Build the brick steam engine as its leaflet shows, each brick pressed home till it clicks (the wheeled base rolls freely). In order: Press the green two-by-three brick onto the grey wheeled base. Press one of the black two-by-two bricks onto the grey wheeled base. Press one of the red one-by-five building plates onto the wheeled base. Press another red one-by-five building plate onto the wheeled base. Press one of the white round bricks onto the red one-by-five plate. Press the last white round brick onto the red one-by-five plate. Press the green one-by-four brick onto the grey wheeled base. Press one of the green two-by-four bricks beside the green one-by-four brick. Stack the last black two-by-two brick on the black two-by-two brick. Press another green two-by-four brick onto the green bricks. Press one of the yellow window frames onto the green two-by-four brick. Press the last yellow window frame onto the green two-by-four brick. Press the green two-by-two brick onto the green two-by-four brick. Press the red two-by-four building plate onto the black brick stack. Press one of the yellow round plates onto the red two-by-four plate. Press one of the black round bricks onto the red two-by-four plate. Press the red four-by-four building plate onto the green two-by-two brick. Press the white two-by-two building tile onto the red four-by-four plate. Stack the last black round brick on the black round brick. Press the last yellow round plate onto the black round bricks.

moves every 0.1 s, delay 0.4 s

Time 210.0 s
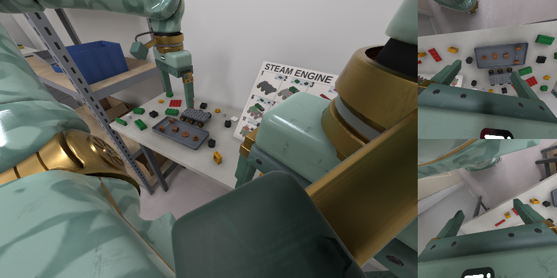C545 R520544259500600500434500575110e585505229 L476553347500600501434500575110e411495316 E549545

hold
L497500498500498500500
L492502495500496500500
R499499499 L484504492500491500500
R499499499 L477505489500486500500
L471507486500479500500
L466509484500473501500
L464509482499469501500e479500464
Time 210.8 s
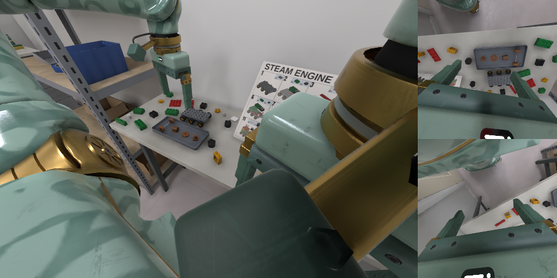C545 R521544259500600500434500575110e585505229 L475554346500600501432500573110e410495315 E549545

L463509482499468500500e475512467
L464511483500469500500e474519470
L464512483500469501500e475521470
L468513484499473501500e480522473
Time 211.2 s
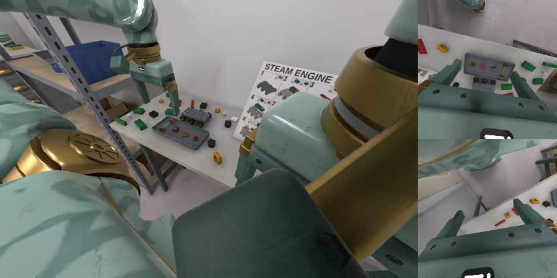C545 R520544259500600500434500575110e585505229 L461558340500600501410500544110e402494303 E549545

L474514488499479501500e485520478
L482514492499486501500e490514486
L490511495500492501500e495506493
L496507498500496501500e499502498
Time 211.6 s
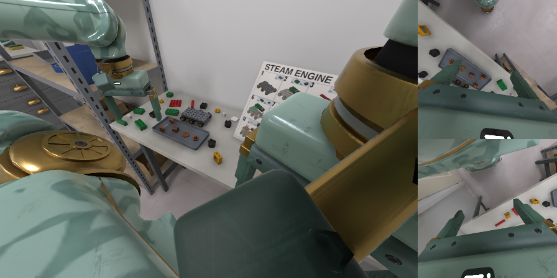C545 R521544259500600500434500575110e585505230 L446563333501600501400501500110e391501289 E549545

hold
L500500500
hold
hold
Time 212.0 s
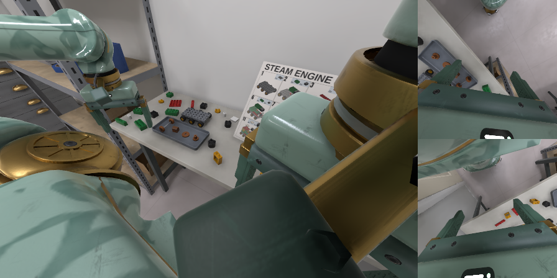C545 R521544259500600500434500575110e585505230 L440569330501600500402501481110e386508282 E549545

hold
hold
B500503503
B501509508
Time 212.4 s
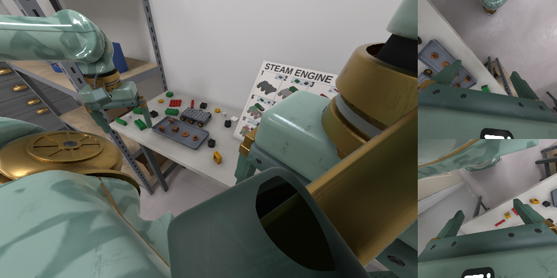C545 R520543259500600500434500575110e585504230 L439569330500600500402500480110e386507282 E549545

B502515512
B502521517
B502527523
B503532527
B503537531
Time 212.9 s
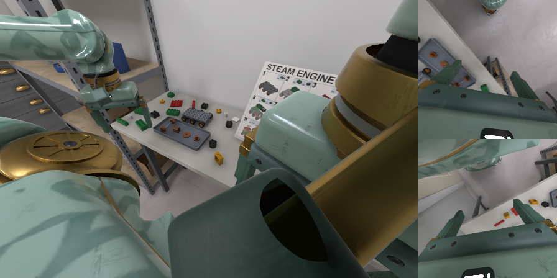C545 R520543259500600501434499575110e585504230 L439569330500600500402500481110e385507282 E549545

B504541535
B504546540
B504550543
B504552544
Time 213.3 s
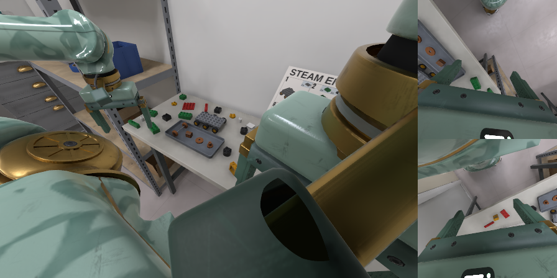C545 R520543259500600501434500575110e585505230 L439569330500600500402500481110e386507282 E549545

B504555546
B504558549
B504560550
B504559550
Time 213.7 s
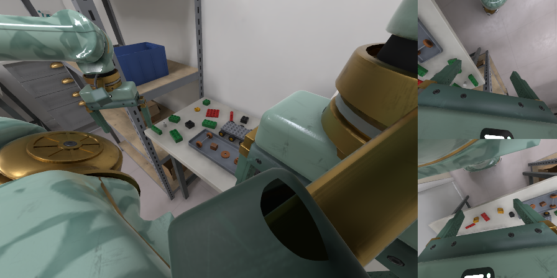C545 R520543259500600500434500575110e585504230 L439569330500600500402500481110e386507282 E549545

B504561552
B504559551
B504559550
B504557548
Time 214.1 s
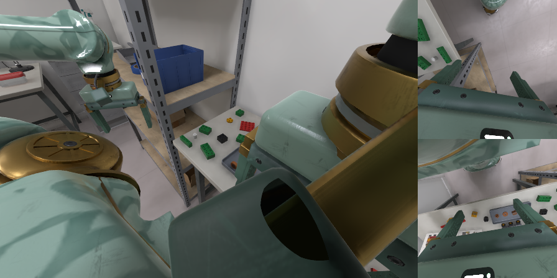C545 R520543259500600500434500575110e585504229 L439569330500600500402500481110e386507281 E549545

B504555546
B504552544
B504549542
B503545538
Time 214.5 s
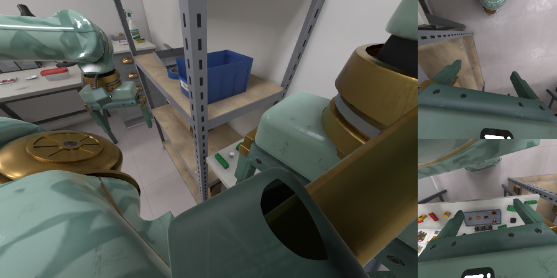C545 R520543259500600500434500575110e585504229 L439569330500600500402500481110e386507281 E549545

B503540534
B503536531
B503531526
B503526521
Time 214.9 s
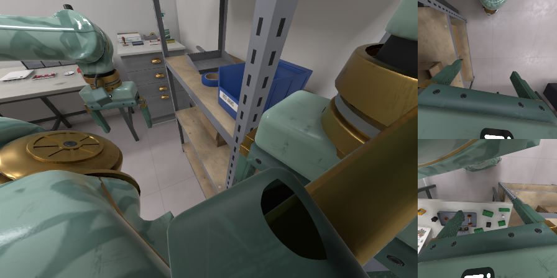C545 R520543259500600500434500575110e585504229 L439569330500600500402500481110e386507281 E549545

B502519516
B501513512
B501508507
hold
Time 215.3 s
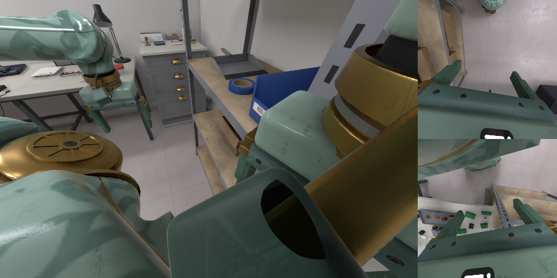C545 R520543259500600500434500575110e585504229 L439569330500600500402500481110e386507281 E549545

hold
hold
hold
hold
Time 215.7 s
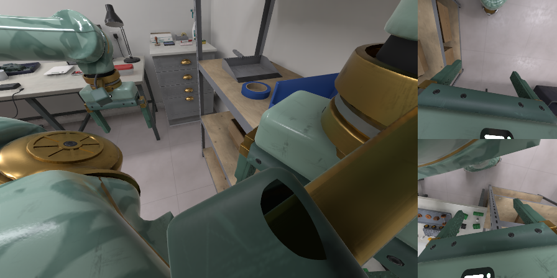C545 R520543259500600500434500575110e585504229 L439569330500600500402500481110e386507282 E549545

hold
hold
E500497
E500486
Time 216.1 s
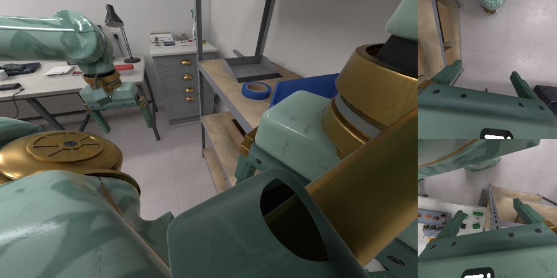C545 R520543259500600500434500575110e585504230 L439569330500600500402500481110e386507282 E549545

E500467
E500445
E500422
E500400
E500379
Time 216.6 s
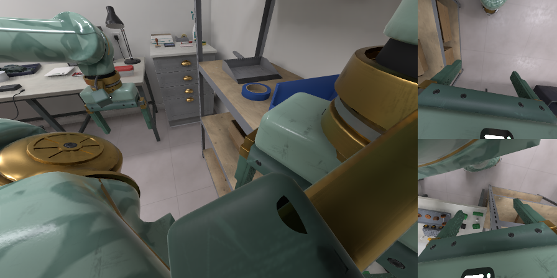C544 R520544259500600500434500575110e585505229 L439569329500600500402500481110e386508281 E549544

E497364
E444402
E388444
E342480
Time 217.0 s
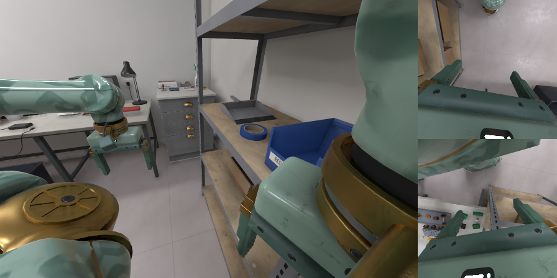C527 R520550257500600500434500575110e585511227 L439576327500600500402500480110e386514279 E549527

E323494
E315498
E315500
E318500
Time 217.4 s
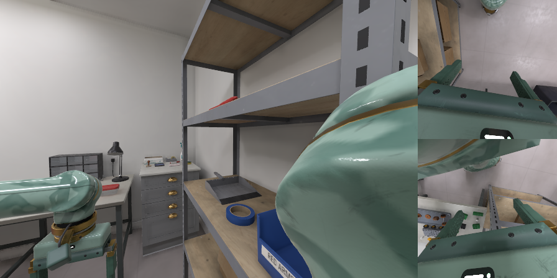C501 R515561260500600500422500562110e583522243 L422587315500600500407500463110e378525258 E539501

E325500
E375539
E429580
E472607
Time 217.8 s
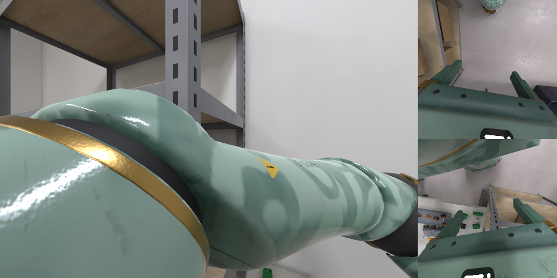C500 R487562261500600500401500490110e548523297 L382587236500600500459500409110e390526164 E494500

E491607
E498591
E499570
E500546
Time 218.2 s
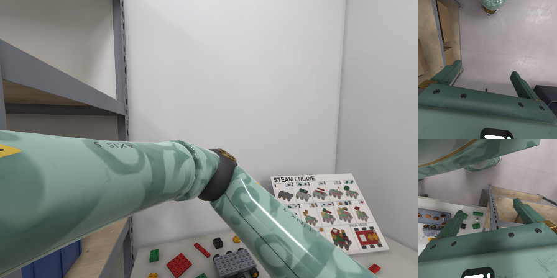C507 R470559247500600500424500435110e500520311 L398584167500600500518500402110e445523113 E460507

hold
hold
hold
hold
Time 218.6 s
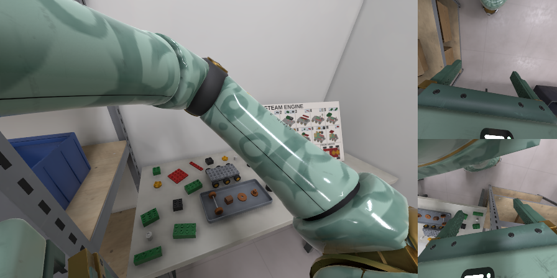C531 R469549246500600500426500433110e497510311 L399574164500600500521500402110e448513111 E458531

hold
hold
hold
R504503506500500500460
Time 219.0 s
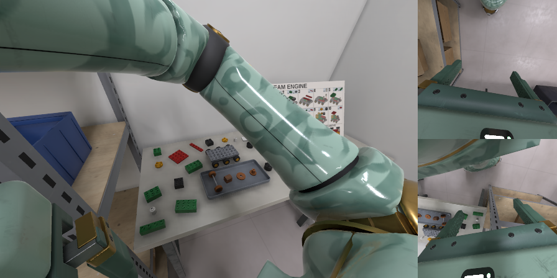C536 R469547247500600500426500433110e497508312 L399572165500600500521500402110e448511112 E458536

R507507513501500501460
R512512522501501501460
R514516531502501501500
R514523542503502502464
R512528550504502503500
R505531553504502503500
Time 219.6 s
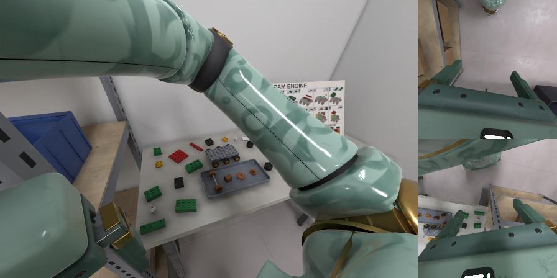C536 R471549251499600501426499433110e499509314 L399572165500600500521500402110e448511112 E458536

R498532553504503503500
R489532551505503503500
R481532550505502503500e521519513
R474532548505502504500e513518509
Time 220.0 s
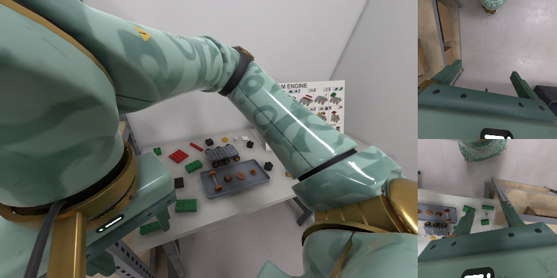C536 R476560270495600505424499435062e512515327 L399572165500600500521500402110e448511112 E458536

R471531546505503504500e506518506
R469531545506503504500
R471531543505502503500
R476530535504502503500
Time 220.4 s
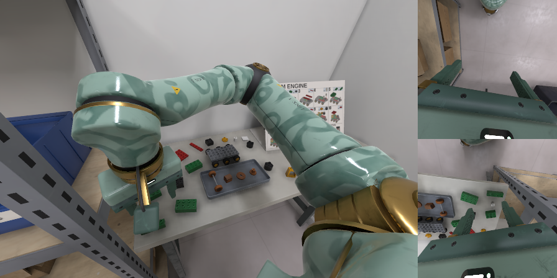C536 R470574291491599510421499438062e525523336 L399572165500600500521500402110e448511112 E458536

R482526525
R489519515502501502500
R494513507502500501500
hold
